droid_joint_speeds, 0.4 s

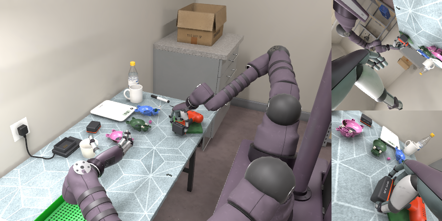R joints -97 -54 -121 137 -145 54 95, 504 -349 733, 0 -1 -100, 95 -30 0, 40, tips 15 5 140, 15 81 141, 6 38 65, -9 37 57, -23 36 52. L joints 68 102 97 104 -36 60 -170, 616 83 907, 62 -77 16, 76 64 13, 102, tips 15 17 139, 21 -100 141, 4 -100 140, -12 -101 136, -28 -103 121. Torso joints 450. Camera 85 770 1505, 35 -79 -50, -91 -42 2

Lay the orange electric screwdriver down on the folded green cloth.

[0.00, 0.01, 0.00, 0.01, 0.01, 0.02, 0.00, 0.78, -0.005, -0.076, 0.019, -0.006, 0.077, 0.027, 0.000, 0.000, 0.000, 0.000, 0.000, 0.000, 0.000, 0.000, 0.000, 0.00, 0.00, 0.00, 0.00, 0.00, 0.00, 0.00, 0.11, 0.000, 0.000, 0.000, 0.000, 0.000, 0.000, 0.000, 0.000, 0.000, 0.000, 0.000, 0.000, 0.000, 0.000, 0.000, 0.000]
